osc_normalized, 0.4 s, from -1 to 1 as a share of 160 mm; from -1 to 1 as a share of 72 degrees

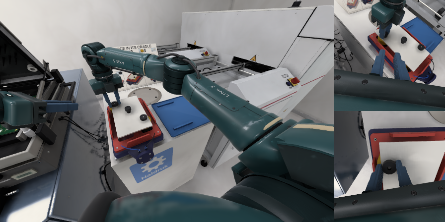R 585 -9 124, -1 0 -100, 20 -98 0, 29. L 468 101 227, 53 -65 -55, -77 -64 1, 20. Base. Head -27 40. Camera 105 -39 428, 68 -34 -65, -45 -89 0

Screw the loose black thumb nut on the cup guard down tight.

[0.000, 0.002, -0.001, -0.003, 0.004, -0.663, 1.00, 0.000, 0.000, 0.000, 0.000, 0.000, 0.000, 0.64, 0.000, 0.000, 0.000, 0.000, 0.000]
